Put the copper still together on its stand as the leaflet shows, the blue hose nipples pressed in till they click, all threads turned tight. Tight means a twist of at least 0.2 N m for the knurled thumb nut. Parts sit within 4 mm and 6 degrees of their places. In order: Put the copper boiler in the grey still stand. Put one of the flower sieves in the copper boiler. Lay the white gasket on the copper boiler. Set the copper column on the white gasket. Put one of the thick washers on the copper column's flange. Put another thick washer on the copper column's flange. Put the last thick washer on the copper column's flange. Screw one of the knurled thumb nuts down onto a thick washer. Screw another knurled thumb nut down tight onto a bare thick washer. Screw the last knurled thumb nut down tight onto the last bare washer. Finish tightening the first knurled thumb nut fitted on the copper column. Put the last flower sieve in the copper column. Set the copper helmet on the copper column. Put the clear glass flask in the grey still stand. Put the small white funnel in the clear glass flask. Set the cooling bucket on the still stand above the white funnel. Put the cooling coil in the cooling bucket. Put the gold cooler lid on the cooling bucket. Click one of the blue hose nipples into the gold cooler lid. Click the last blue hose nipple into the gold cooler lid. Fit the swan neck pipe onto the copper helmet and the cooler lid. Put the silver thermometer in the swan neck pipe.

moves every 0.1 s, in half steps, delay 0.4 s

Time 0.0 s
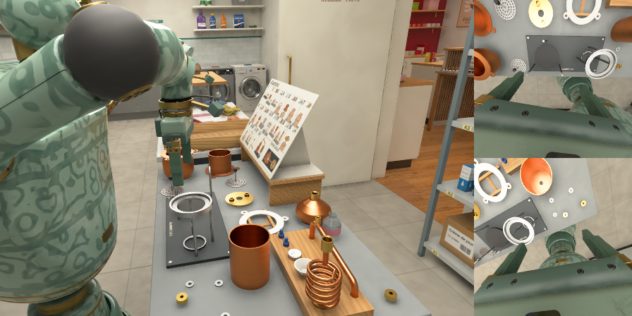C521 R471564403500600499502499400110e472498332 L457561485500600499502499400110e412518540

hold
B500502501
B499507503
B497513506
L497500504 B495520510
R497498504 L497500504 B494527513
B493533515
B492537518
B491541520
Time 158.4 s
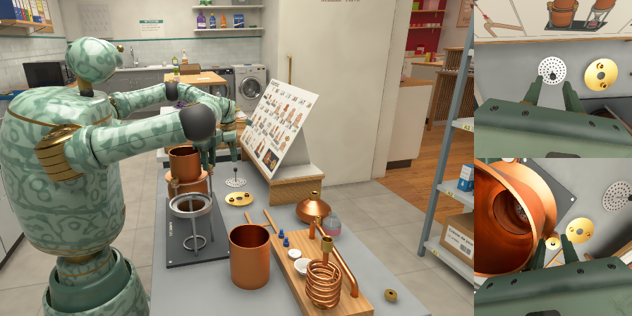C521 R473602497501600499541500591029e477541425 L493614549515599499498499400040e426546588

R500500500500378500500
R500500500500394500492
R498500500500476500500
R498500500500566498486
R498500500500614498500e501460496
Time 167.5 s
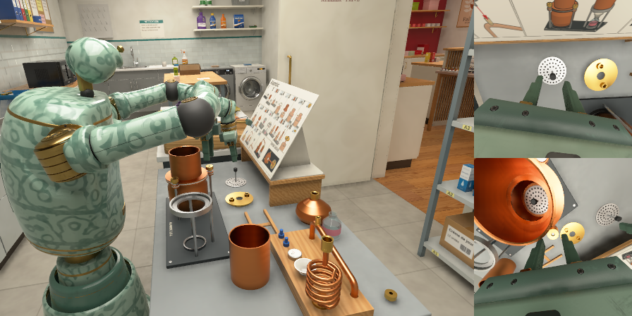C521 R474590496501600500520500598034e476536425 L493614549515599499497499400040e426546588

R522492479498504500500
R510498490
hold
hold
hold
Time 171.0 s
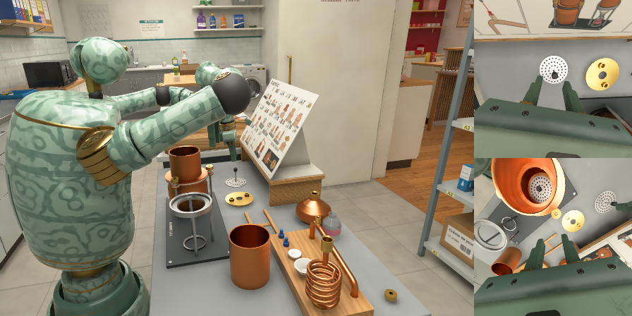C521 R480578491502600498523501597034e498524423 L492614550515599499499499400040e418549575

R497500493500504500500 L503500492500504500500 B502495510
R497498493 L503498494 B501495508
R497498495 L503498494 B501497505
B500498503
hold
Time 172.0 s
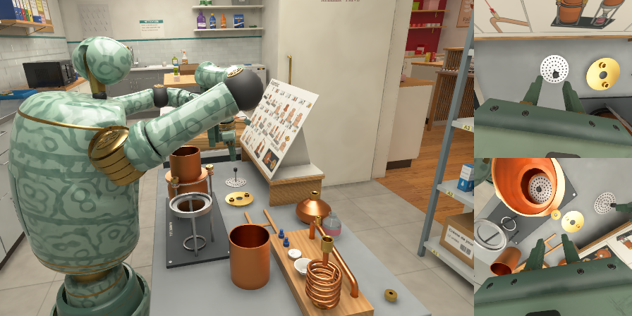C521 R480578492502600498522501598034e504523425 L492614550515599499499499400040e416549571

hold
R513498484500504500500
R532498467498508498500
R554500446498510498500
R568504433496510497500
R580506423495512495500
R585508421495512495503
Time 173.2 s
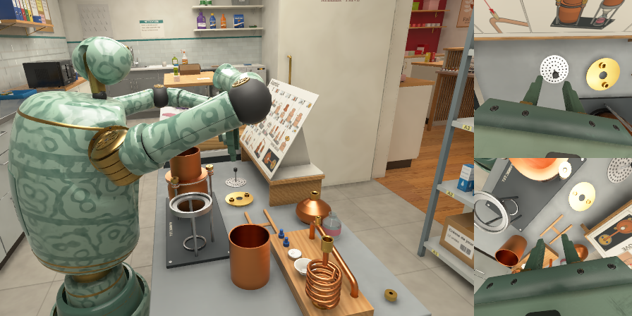C521 R498579474505600495532503595035e508526405 L492614550515599499499499400040e416549571

R587520420495514493503
R585522421495514493500
R585522421495512493500
R584526423497512493500
R584528423497512491500
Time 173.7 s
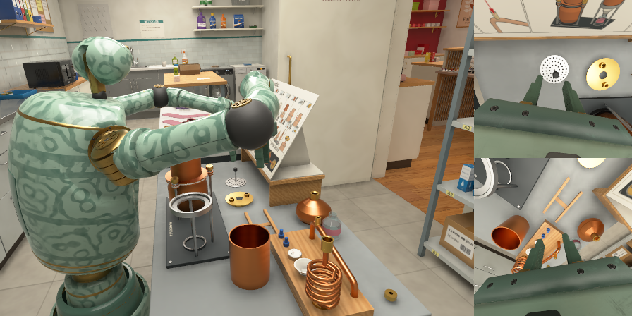C521 R520583453508599491543504590037e507534387 L492614550515599499499499400040e416549571

R582530423497512491500
R580532425495512493503
R580540425495512493500
R577546428497510491500
R577554428497510491500e497522491
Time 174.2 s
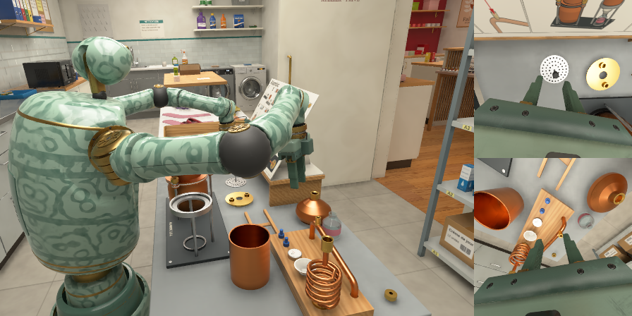C521 R542589433512598487554504584040e504542375 L492614550515599499499499400040e416549571

R575558430497510491500e500518498
R572562435497510491500
R570568435497510491500
R565572440497510491500
R562576444497510491500
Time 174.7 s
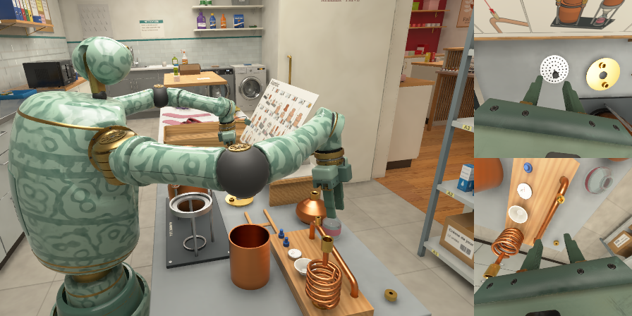C521 R562601414515597483562504578043e504549372 L492614550515599499499499400040e416549571

R558578447499508494500
R553574452499506494500
R541560462499504494500
R529542475499504494500
R515520486
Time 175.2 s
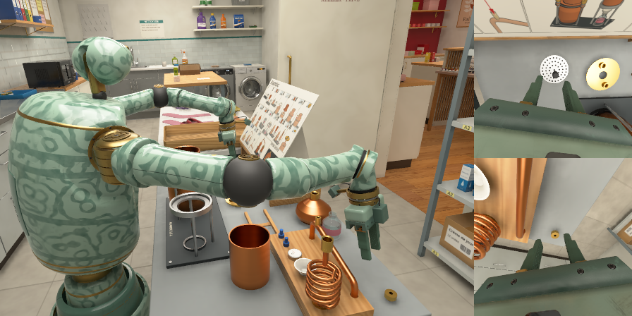C521 R580619398518596480570502572043e506556376 L492614550515599499499499400040e416549571

hold
hold
hold
hold
hold
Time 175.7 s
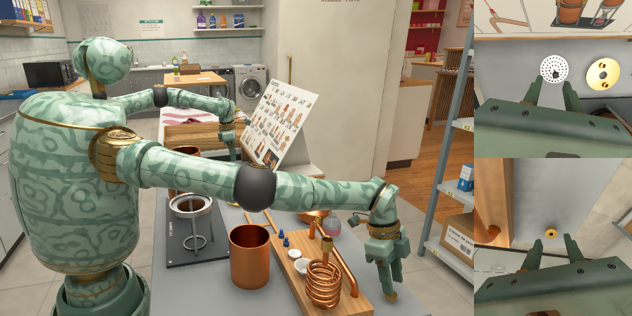C521 R589632389520596478573500569043e509564385 L492614550515599499499499400040e416549571

hold
R498510500500496500500
R496524497500492502500
R496532497500492502500
R498532500
R498520500
R498508500
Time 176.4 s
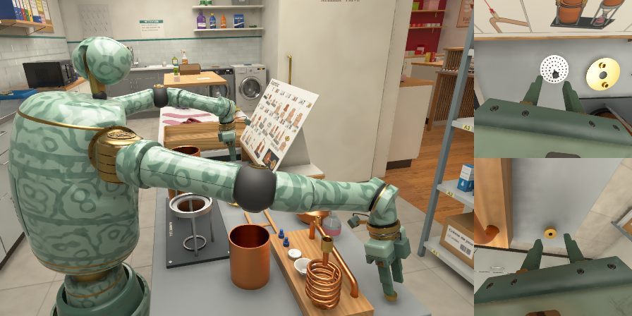C521 R589633389521595479572500569043e509564385 L492614550515599499499499400040e416549571

hold
hold
R500498500500500500460
R500498500500500500460
R500498500500500500465
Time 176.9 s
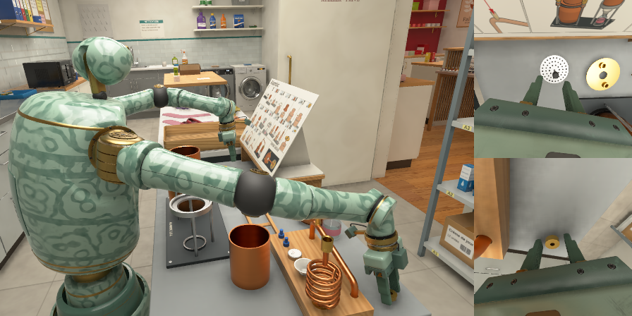C521 R589639389521596479569501572043e509567386 L492614550515599499499499400040e416549571

hold
hold
R498498500
hold
hold
hold
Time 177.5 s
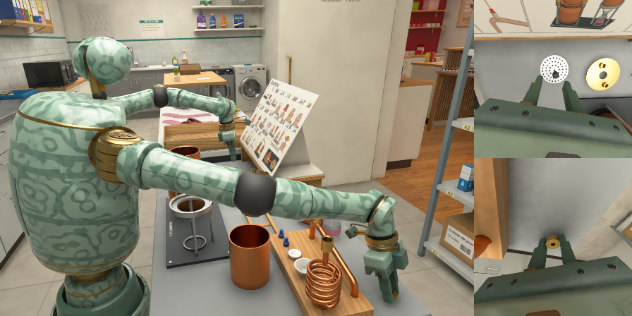C521 R589640389520596479569501572026e509567386 L492614550515599499499499400040e416549571

hold
hold
hold
R498496500
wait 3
R497478504
R496456513
R489436539e496462485
R483430564500498500500e499460492
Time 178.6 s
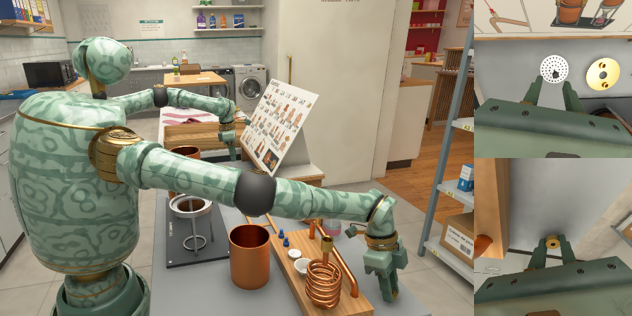C521 R589639389520596479570501572026e509567386 L492614550515599499499499400040e416549571

R475430585e502462500
R471438595500498502500e505468515
R467442598500496502500
R465442599
R461442599500498500500
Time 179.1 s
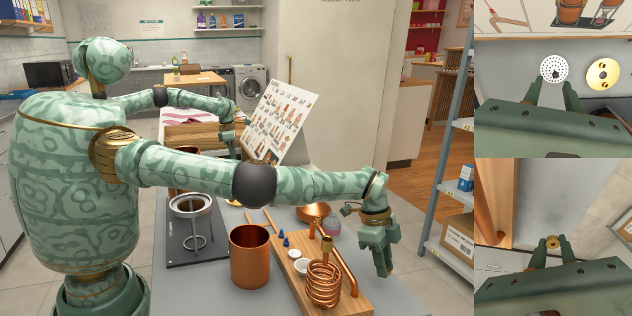C521 R586626398521595479569500572026e509561383 L492614550515599499499499400040e416549571

R459442598500498500500
R455440596500496500500
R453440595502496502500
R449440595502496502500e505462543
R446442590e504460547
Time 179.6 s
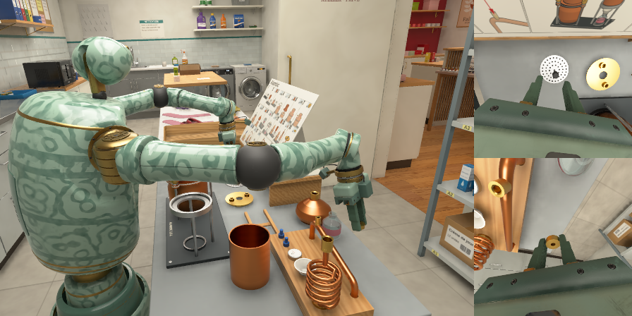C521 R578611423522595479567501574026e510553387 L492614550515599499499499400040e416549571

R442442587500498500500e500456547
R440442587500496502500
R437442584500496502500
R433442582500496500500
R430444577
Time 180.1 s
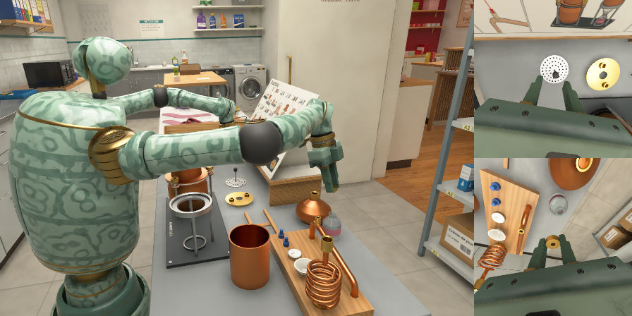C521 R565596447523595480565500576026e512545397 L492614550515599499499499400040e416549571

R424446576500496500500
R420454575500496502500
R414464572500496502500
R409474569
R405480567500496500500
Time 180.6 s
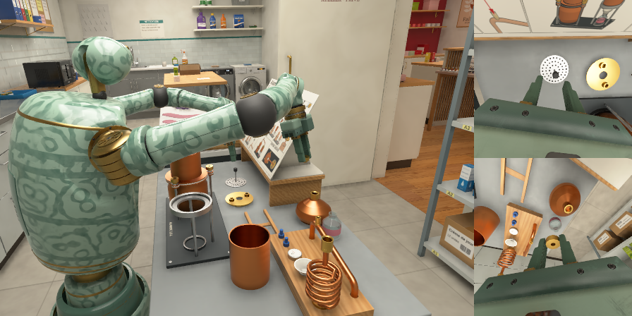C521 R549582468524595481563500578026e510533410 L492614550515599499499499400040e416549571

R400484564
R399486558502496500500
R396488551502496502500
R394488547500496502500
R389490544500496502500
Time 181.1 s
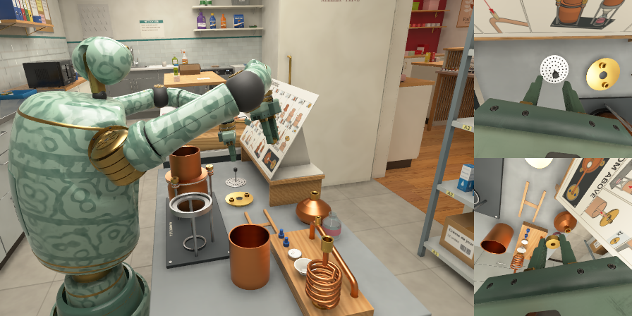C521 R526574487524595481560500580026e505523424 L492614550515599499499499400040e416549571

R388492539500496500500
R387492533500496500500
R385494529
R384498525500496502500
R385500521
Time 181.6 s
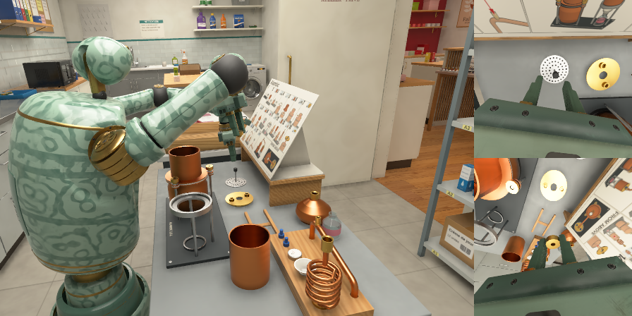C521 R498572500525595482557501582026e496515437 L492614550515599499499499400040e416549571

R385506517502496500500
R384516514502496500500
R391532510
R397550507500498502500
R418564502500498502500
